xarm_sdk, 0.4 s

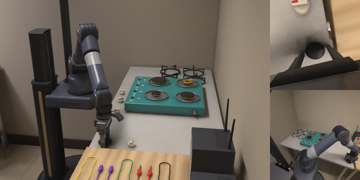R 318 -459 857, 0 0 -100, 0 -100 0, 81. Base. Camera 650 -1717 1650, -14 91 -38, 99 15 0
arm.set_servo_cartesian([317.7, -459.3, 857.5, -179.9, 0.0, 0.2])
arm.set_gripper_position(625)
base.move(0.0, 0.0, 0.0)

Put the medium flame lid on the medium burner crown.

arm.set_servo_cartesian([317.9, -458.9, 857.8, -179.9, 0.0, 0.2])
arm.set_gripper_position(401)
